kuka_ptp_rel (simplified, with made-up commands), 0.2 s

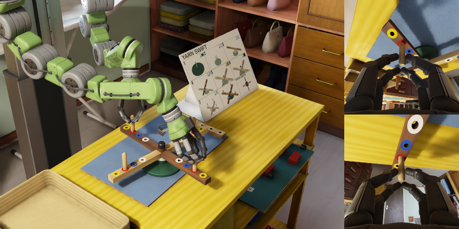R joints -14 46 21 38 157 82 66, 799 -21 132, 56 14 -82, -25 97 0, 12, tips 18 -14 145, 18 14 145, -18 6 146, -18 -9 146. L joints -22 -32 85 68 52 -121 -69, 479 -6 133, 30 -30 -91, 71 70 0, 13, tips 18 15 146, 18 -13 145, -18 -9 146, -18 6 147. Torso joints 707. Base. Camera 1481 -918 987, -56 64 -53, 75 67 1

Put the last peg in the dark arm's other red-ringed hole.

R: PTP_REL {A1 0.01, A2 -0.11, A3 1.36, A4 0.49, A5 -0.82, A6 2.17, A7 -0.80}
R: GRIP(23.3)
R: SET_thumb({thumb_x 0.4, thumb_y -5.5, thumb_z 1.1})
R: SET_index({index_x 0.0, index_y 5.2, index_z 1.1})
R: SET_middle({middle_x 0.0, middle_y 9.7, middle_z 0.6})
R: SET_ring({ring_x 0.0, ring_y -7.7, ring_z 1.1})
L: PTP_REL {A1 0.04, A2 0.30, A3 1.88, A4 -0.24, A5 1.80, A6 -2.95, A7 2.04}
L: GRIP(23.6)
L: SET_thumb({thumb_x -0.1, thumb_y 5.1, thumb_z 1.0})
L: SET_index({index_x 0.0, index_y -5.8, index_z 1.0})
L: SET_middle({middle_x 0.0, middle_y -7.3, middle_z 0.0})
L: SET_ring({ring_x 0.0, ring_y 9.3, ring_z 0.0})
SET_torso({t1 -1.5})
